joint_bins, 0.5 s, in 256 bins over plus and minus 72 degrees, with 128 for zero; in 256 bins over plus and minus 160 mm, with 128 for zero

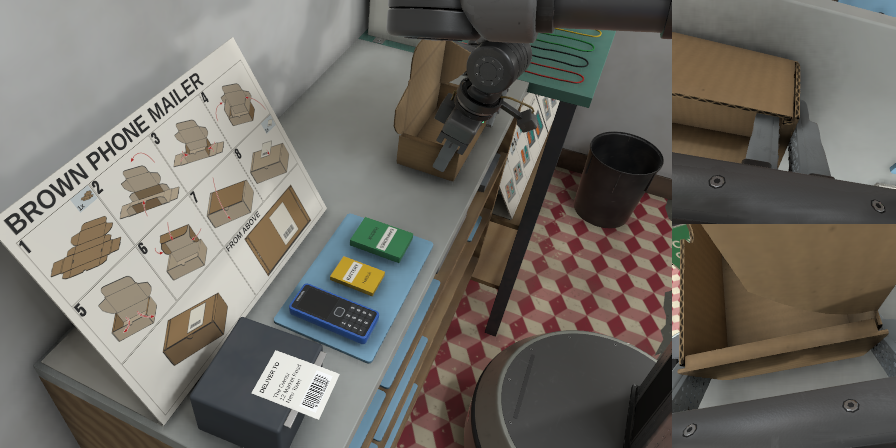R joints 62 40 -96 98 -30 5 49, 474 -94 875, 2 73 -68, 100 -3 0, 108. L joints 84 9 -116 110 -68 -30 9, 452 82 890, 26 -2 -96, 3 100 -2, 9. Torso joints 830. Base. Camera 281 895 1524, 29 -65 -70, -90 -43 2

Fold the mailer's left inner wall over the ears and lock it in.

128 128 128 127 128 128 128 250 125 126 126 123 128 128 126 17 128 128 128 128
